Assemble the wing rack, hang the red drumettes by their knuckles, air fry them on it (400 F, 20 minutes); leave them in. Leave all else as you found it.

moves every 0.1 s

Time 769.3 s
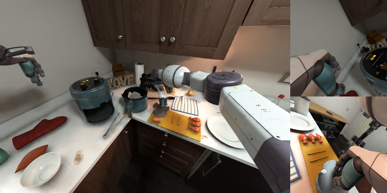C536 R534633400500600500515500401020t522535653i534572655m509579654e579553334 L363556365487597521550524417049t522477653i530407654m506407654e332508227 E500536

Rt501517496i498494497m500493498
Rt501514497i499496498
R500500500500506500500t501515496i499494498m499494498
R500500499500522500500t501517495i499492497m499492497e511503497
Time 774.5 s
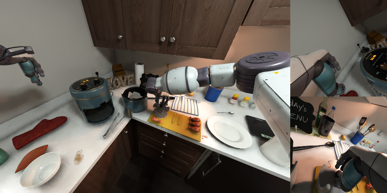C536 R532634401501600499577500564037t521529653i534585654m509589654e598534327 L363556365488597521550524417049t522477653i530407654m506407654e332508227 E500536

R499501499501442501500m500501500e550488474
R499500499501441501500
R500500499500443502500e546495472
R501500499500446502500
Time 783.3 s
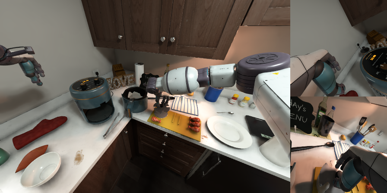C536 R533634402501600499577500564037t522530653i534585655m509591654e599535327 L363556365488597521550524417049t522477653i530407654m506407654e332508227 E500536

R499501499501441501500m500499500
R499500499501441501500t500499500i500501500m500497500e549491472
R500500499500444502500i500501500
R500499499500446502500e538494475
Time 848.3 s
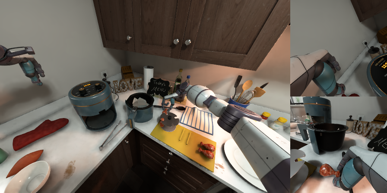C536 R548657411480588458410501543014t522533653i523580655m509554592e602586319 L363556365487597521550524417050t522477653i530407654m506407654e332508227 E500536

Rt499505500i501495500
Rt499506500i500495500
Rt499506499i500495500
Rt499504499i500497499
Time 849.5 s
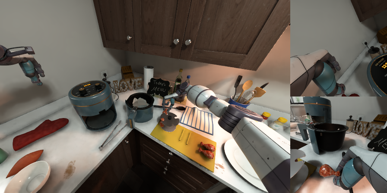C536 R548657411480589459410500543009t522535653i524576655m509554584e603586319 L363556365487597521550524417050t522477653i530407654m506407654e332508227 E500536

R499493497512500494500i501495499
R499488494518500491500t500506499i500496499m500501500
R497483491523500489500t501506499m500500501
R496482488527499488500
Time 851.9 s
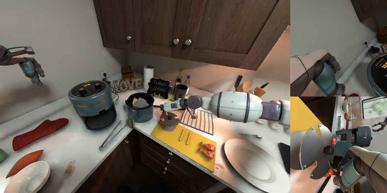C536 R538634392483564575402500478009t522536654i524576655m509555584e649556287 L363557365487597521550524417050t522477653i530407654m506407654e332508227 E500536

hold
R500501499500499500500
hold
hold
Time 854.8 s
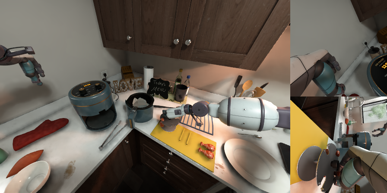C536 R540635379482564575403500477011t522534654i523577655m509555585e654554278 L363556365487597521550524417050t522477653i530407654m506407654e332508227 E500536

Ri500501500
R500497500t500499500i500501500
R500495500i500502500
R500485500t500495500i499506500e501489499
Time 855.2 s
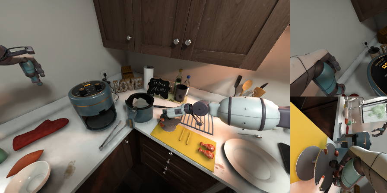C536 R541634379482564574403500477013t522533654i523579655m509555585e654553278 L363556365487597521550524417050t522477653i530407654m506407654e332508227 E500536

R501478499500501500500t500493499i499509499m500500503e503484497
R504478499498505500500t500496499e503481496
R506486497496509501500t500499500i500504500e502485496
R507488498495512501500t500501500i500501500m500500503e503494494
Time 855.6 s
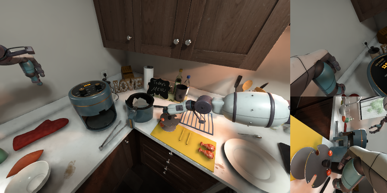C536 R542626378488566574401499485022t522528653i523587655m509555588e655547277 L363556365487597521550524417050t522477653i530407654m506407654e332508227 E500536

R507492497494515501500e506510490
R508495498492518501500m499500503e506522490
R508494499492520502500m499500502
R510493499491523502500m500500502
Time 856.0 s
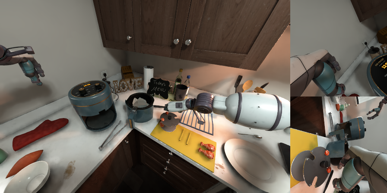C536 R546624377504574567401497510021t522529653i523587655m508555591e657552273 L363556365487597521550524417050t522477653i530407654m506407654e332508227 E500536

R513492497489528503500m500500502
R515491497488531503500
R515492497489529502500
R512494498491524501500
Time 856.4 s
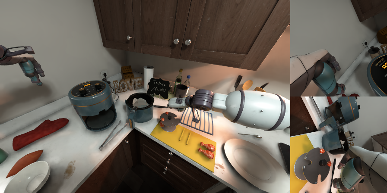C536 R553621375525584549412498548021t522529653i523587655m508555593e657556274 L363556365487597521550524417050t522477653i530407654m506407654e332508227 E500536

R509496499493518501500
R505498499495512501500
hold
hold
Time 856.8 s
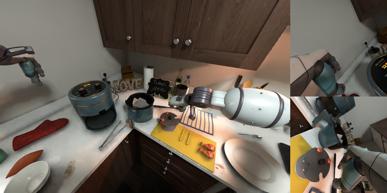C536 R555620374530587540420500560021t522529653i523587655m508555593e655556276 L363556365487597521550524417050t522477653i530407654m506407654e332508227 E500536

hold
B497502498
B486508491
B472516481
B459524472
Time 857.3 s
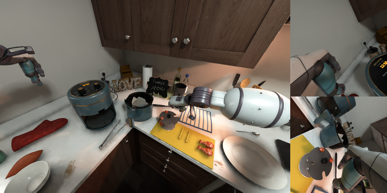C536 R555621374530587539420500560021t522529653i523587655m508555593e654556273 L363557364487597520550524416049t522477653i530407654m506407654e331508224 E500536

B452529468
B450530467
B454527470
B464521476
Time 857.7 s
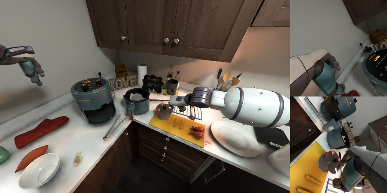C535 R555619375530586541420500560021t522529653i523587655m508555593e656556278 L363556365487597521550525417050t522477653i530407654m506407654e332508229 E500536

B479512486
hold
hold
hold
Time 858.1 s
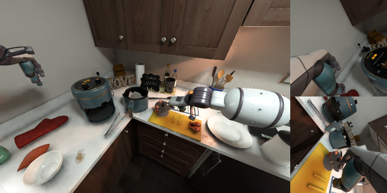C536 R555620375530586541420500560021t522529653i523587655m508555593e656556276 L363556365488597521550524417050t522477653i530407654m506407654e332508227 E500536

hold
R499498498
hold
hold
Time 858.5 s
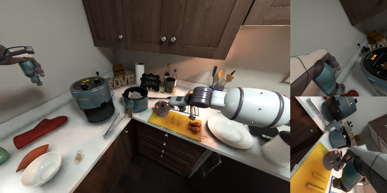C536 R555620375530586540420500560021t522529653i523587655m508555593e656556276 L363556365487597521550524417050t522477653i530407654m506407654e332508227 E500536

hold
hold
hold
R505500499499507502500
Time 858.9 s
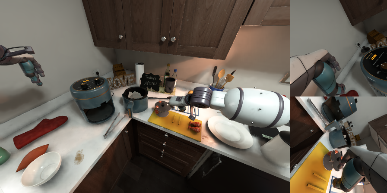C536 R555620374530587540420500560021t522529653i523587655m508555593e655556275 L363556365487597521550524417050t522477653i530407654m506407654e331508226 E500536

R511500497499516505500
R518502497498524508500
R523502497498530510500
R526503497497533511500
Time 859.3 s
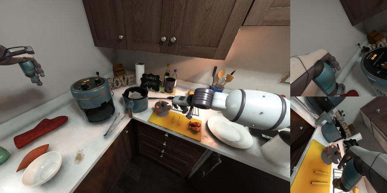C536 R562621373531591528441495581021t522529653i523587655m508555593e657559274 L363556365487597521550524417050t522477653i530407654m506407654e332508227 E500536

R527503497497534511500e502503496
R526505497497534510500e500502499
R525507497497534510500e499504500
R528514496497534510500e500507498
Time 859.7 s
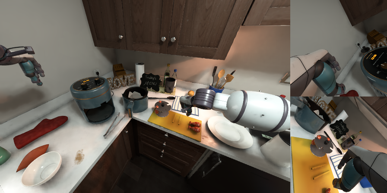C536 R572623371525596511485493599021t522529653i523587655m508555593e657560272 L363556365487597521550524417050t522477653i530407654m506407654e332508227 E500536

R532523495497534510500e502508495
R532528495497530509500
R528529496498526508500
R520526496498519506500
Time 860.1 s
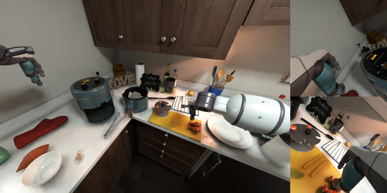C536 R583633368513599499528498596021t522529653i523587655m508555593e658564269 L363556365487597521550524417050t522477653i530407654m506407654e332508227 E500536

R514520497499514504500
R507509499
R503504500500503500500
hold
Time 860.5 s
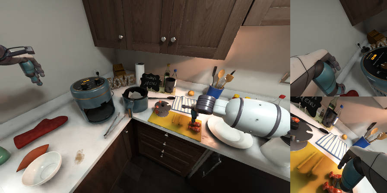C536 R587639368509600496540500592021t522529653i523587655m508555593e658566269 L363556365487597521550524417050t522477653i530407654m506407654e332508227 E500536

hold
hold
R499503502498499496500t500501500i500499500
R498506504497498492500t500503500i500497500m500500499
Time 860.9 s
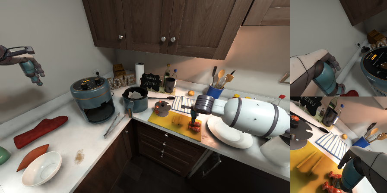C536 R587640368512599495540500592020t522530653i523587655m508555593e657566270 L363556365487597521550524417050t522477653i530407654m506407654e332508227 E500536

R496510506495498488500t500501500i500499500m500499500
R496511507494498486500t500502500i500498500
R496512508494498485500t499499500i499500500m500500501e480506532
R497513508494498485500e480505530
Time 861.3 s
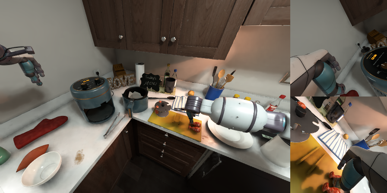C536 R587644370531594488537500593018t522531653i522585655m508554593e651568280 L363556365487597521550524417050t522477653i530407654m506407654e332508226 E500536

R497513506495498486500i500501500
R497511505496498489500
R498514502497499491500
R499517501497499492500
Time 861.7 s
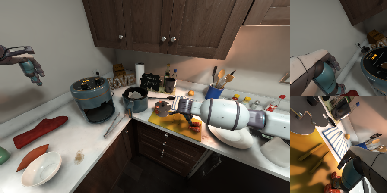C536 R586649372545588483535500594019t521530653i523586655m508554593e644571289 L363556365487597521550524417050t522477653i530407654m506407654e332508227 E500536

R499516501497499492500
R499514501498499494500
R499508500499500496500
hold
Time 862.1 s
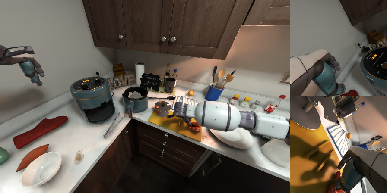C536 R586653372551584481535500594019t521530653i523586655m508554593e641574292 L363556365487597521550524417050t522477653i530407654m506407654e332508226 E500536

hold
hold
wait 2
Rt500503500i500497500
Rt500505500i500495500
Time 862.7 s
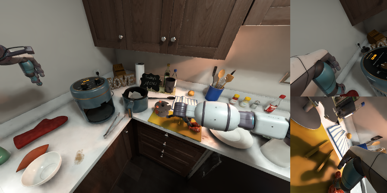C536 R586653372551584481535500594019t521531653i523585655m508554593e640574292 L363556365487597521550524417050t522477653i530407654m506407654e332508227 E500536

hold
Rt500504500i500495500
Rt500504500i501495500
Ri501495500
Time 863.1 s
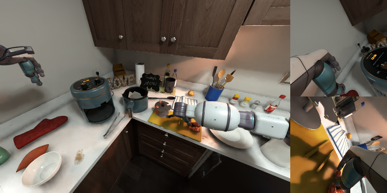C536 R586653372551584481535500594010t522536653i523580655m508554593e640574293 L363556365487597521550524417050t522477653i530407654m506407654e332508227 E500536

Rt500499500i500499500
Rt500503499i500496499m500500498
Rt500504499m500499496
Rt501506499i501495499
Rm500500496
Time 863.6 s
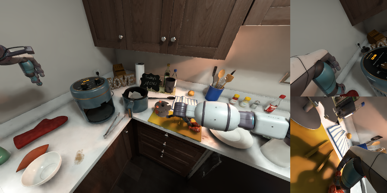C536 R586653372551584481535500594009t521537653i523578655m509554590e640574292 L363556365487597521550524417050t522477653i530407654m506407654e332508227 E500536

Rm500500496
Rm500500496
R500500500500500501500m500500496
R502497500501500505500
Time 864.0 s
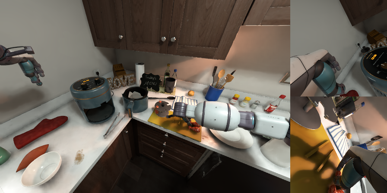C536 R586653372551584481535500594008t522537653i524578655m509554585e641574292 L363556365487597521550524417050t522477653i530407654m506407654e332508227 E500536

R503494499503500510500
R506489498506500517500e526489471
R508486497509500523500e533485459
R512483496511500529500e539483445
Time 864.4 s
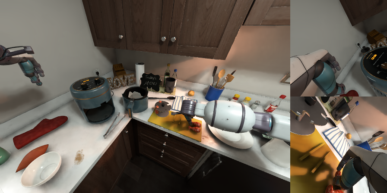C536 R587650371533594488534500594008t522537653i524578655m509554584e649571282 L363556365488597521550524417050t522477653i530407654m506407654e332508226 E500536

R514482495512500533500e540482435
R515483494513500535500e537482431
R515484495513500536500e532481432
R516486495513500536500
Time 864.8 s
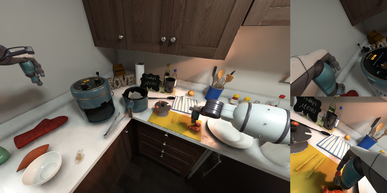C536 R590644371488599504534500594008t522537653i524578655m509554584e663564258 L363556365488597521550524417050t522477653i530407654m506407654e331508227 E500536

R517487495513500536500
R516487495513500535500
R515488496512500532500
R508484500508500521500
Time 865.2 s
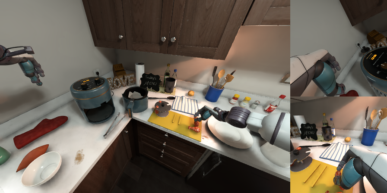C536 R594638369446582519534500594008t522537653i524578655m509554584e669558238 L363556365488597521550524417050t522477653i530407654m506407654e331508227 E500536

R500480507
R488483518501494502500
R481493527500487500500
R477499535500482501500
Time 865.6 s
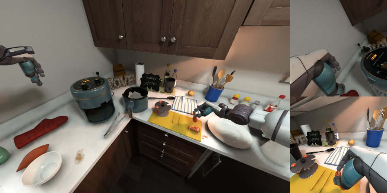C536 R591632375438577517526500596008t522537653i524578655m509554584e668559242 L363556365487597521550524417050t522477653i530407654m506407654e332508227 E500536

R475500539500482501500e486512548
R473501541500481500500
R471501542500481500500
R470501542500481500500
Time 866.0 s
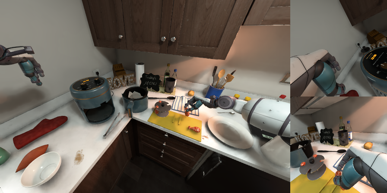C536 R580633390436577500501500600008t522537653i524578655m509554584e661565261 L363556364487597521550524417050t522477653i530407654m506407654e332508226 E500536

R469501542501481500500
R470502540501481500500
R474501537501483500500
R479501531501487500500e466512543
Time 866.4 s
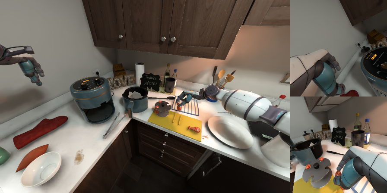C536 R569633405438576483475500597008t522537653i524578655m509554584e647575282 L363556364487597521550524417050t522477653i530407654m506407654e332508226 E500536

R484501523501490500500
R489500515501494499500
R495501506500497499500
hold
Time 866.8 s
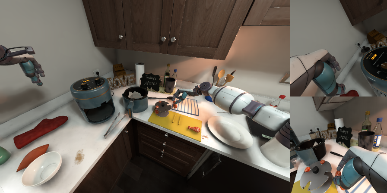C536 R564634412440577477465500594008t522537653i524578655m509554584e639578293 L363557365487597521550524417050t522477653i530407654m506407654e332508227 E500536

R501499500
hold
hold
hold
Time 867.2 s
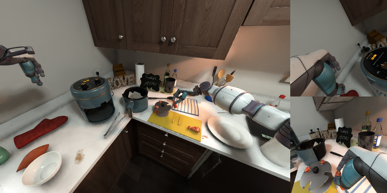C536 R564634412440577478465500594008t522537653i524578655m509554584e639578293 L363556365487597521550524417050t522477653i530407654m506407654e332508227 E500536

R493503500
R486505500
R483505498
R486502497
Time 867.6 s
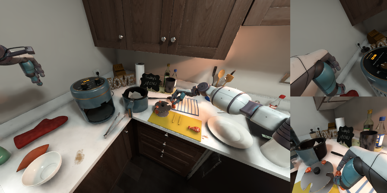C536 R560636412440577477465500594008t522537653i524578655m509554584e638579294 L363556365487597521550524417050t522477653i530407654m506407654e332508227 E500536

R488500496
R489500495
R490500496
R491499496
